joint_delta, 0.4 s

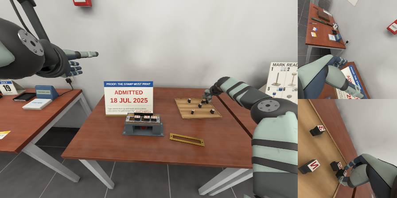R joints 123 35 26 53 37 -18 -59, 657 -485 31, -2 -26 -97, 99 -11 1, 13, tips 13 22 105, 13 57 106, 6 36 62, -8 34 56. L joints 170 31 69 109 81 -6 93, 478 159 381, 86 -46 -22, -34 -84 42, 81, tips 13 10 103, 18 -89 104, 3 -89 105, -11 -90 102. Torso joints 529. Base. Camera 140 -9 475, 79 -8 -61, -10 -100 0

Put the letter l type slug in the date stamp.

R500500500500500500500488t500507500i501491500m500499500r500500500
